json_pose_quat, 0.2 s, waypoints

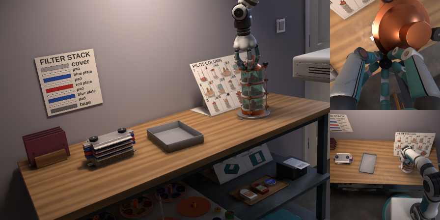R 512 78 258, 9 -16 -98, -99 -16 -7, 26, tips 0 -20 146, 21 -7 146, 13 17 147, -12 17 146, -19 -6 147. Base. Camera -537 1117 515, 84 -46 -28, -51 -85 -12
{"arm": {"position": [0.512, 0.078, 0.258], "rotation": [0.031, 0.757, -0.647, 0.087], "gripper": 0.026, "thumb": [0.000, -0.020, 0.146], "index": [0.021, -0.007, 0.146], "middle": [0.013, 0.017, 0.147], "ring": [-0.012, 0.017, 0.146], "little": [-0.019, -0.006, 0.147]}, "base": [0.000, 0.000, 0.000]}

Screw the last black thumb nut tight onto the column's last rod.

{"arm": {"position": [0.512, 0.077, 0.258], "rotation": [0.016, 0.656, -0.751, 0.076], "gripper": 0.008, "thumb": [0.000, -0.016, 0.144], "index": [0.015, -0.005, 0.143], "middle": [0.009, 0.012, 0.143], "ring": [-0.008, 0.012, 0.143], "little": [-0.013, -0.004, 0.143]}}
